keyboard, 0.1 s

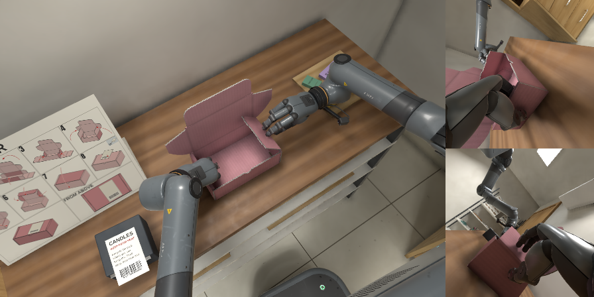R 85 775 472, -76 59 -28, -47 -79 -40, 48, tips 17 15 124, 27 80 124, 6 79 124, -13 40 67. L -112 822 356, -15 91 39, -88 5 -47, 4, tips 17 -36 122, 24 -56 123, 6 -56 123, -14 -43 57. Base. Camera 858, -7 88 48, 100 7 0

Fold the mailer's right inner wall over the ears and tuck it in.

R> a5 f2 s4 i1 l1 L> x4
